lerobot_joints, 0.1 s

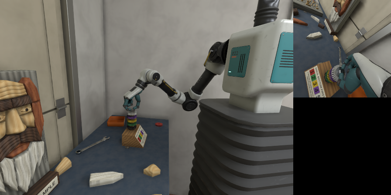R joints 8 28 123 36 -90 -2, 444 -287 1018, 0 -1 -100, 94 34 -1, 4, tips 17 33 106, 19 60 108, 7 44 66, -10 41 59, -21 40 53. Torso joints 449. Base. Camera 494 480 1275, -17 -96 -23, -99 16 4
{"j1.pos": 8.2, "j2.pos": 28.0, "j3.pos": 122.7, "j4.pos": 35.6, "j5.pos": -89.7, "j6.pos": -1.9, "grip.pos": 4, "thumb_x.pos": 17.5, "thumb_y.pos": 32.8, "thumb_z.pos": 106.2, "index_x.pos": 19.4, "index_y.pos": 59.7, "index_z.pos": 108.3, "middle_x.pos": 6.7, "middle_y.pos": 43.9, "middle_z.pos": 65.8, "ring_x.pos": -9.8, "ring_y.pos": 40.7, "ring_z.pos": 58.9, "little_x.pos": -21.3, "little_y.pos": 40.3, "little_z.pos": 53.4, "t1.pos": 449.3, "forward.pos": 0.0, "left.pos": 0.0, "turn_left.pos": 0.0}

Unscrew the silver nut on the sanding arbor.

{"j1.pos": 12.4, "j2.pos": 35.9, "j3.pos": 115.8, "j4.pos": 59.8, "j5.pos": -89.6, "j6.pos": -26.3, "grip.pos": 0, "thumb_x.pos": 18.7, "thumb_y.pos": 40.5, "thumb_z.pos": 102.1, "index_x.pos": 19.3, "index_y.pos": 50.7, "index_z.pos": 103.3, "middle_x.pos": 6.7, "middle_y.pos": 43.9, "middle_z.pos": 62.8, "ring_x.pos": -9.9, "ring_y.pos": 41.6, "ring_z.pos": 57.4, "little_x.pos": -21.3, "little_y.pos": 41.3, "little_z.pos": 51.4, "t1.pos": 449.3, "forward.pos": 0.0, "left.pos": 0.1, "turn_left.pos": 0.0}
